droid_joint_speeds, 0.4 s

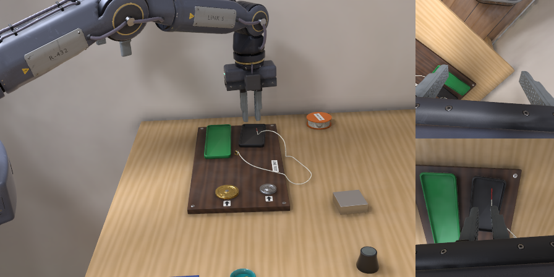R joints 0 73 -5 32 -16 75 122, 688 -229 64, 0 0 -100, 87 -50 0, 17. L joints -49 43 -12 76 -8 75 42, 438 -82 258, 0 0 -100, 0 100 0, 110. Torso joints 523. Camera -21 -1119 568, 49 75 -44, 82 -57 -7

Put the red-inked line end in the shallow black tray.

[-0.10, -0.40, -0.02, 0.41, 0.01, 0.00, 0.05, 0.50, 0.00, 0.00, 0.00, 0.00, 0.00, 0.00, 0.00, 0.00, 0.000]
